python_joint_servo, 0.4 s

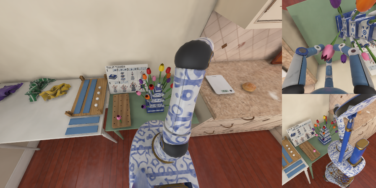R joints -1 28 -42 100 26 64 -96, 451 -209 315, 1 11 -99, 70 71 8, 29, tips 0 -23 146, 19 10 146, -20 11 146. Torso joints 593. Base. Camera 12 145 866, 57 -4 -82, -7 -100 0
arm.servo_j([-0.019, 0.487, -0.735, 1.754, 0.457, 1.119, -1.682])
arm.gripper.move(0.029)
arm.move_thumb(0.000, -0.023, 0.146)
arm.move_index(0.019, 0.010, 0.146)
arm.move_middle(-0.020, 0.011, 0.146)
torso.move(0.593)
base.move(0.000, 0.000, 0.000)

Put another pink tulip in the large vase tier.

arm.servo_j([-0.024, 0.503, -0.715, 1.794, 0.477, 1.062, -1.680])
arm.gripper.move(0.014)
arm.move_thumb(0.000, -0.015, 0.143)
arm.move_index(0.010, 0.007, 0.143)
arm.move_middle(-0.009, 0.004, 0.141)
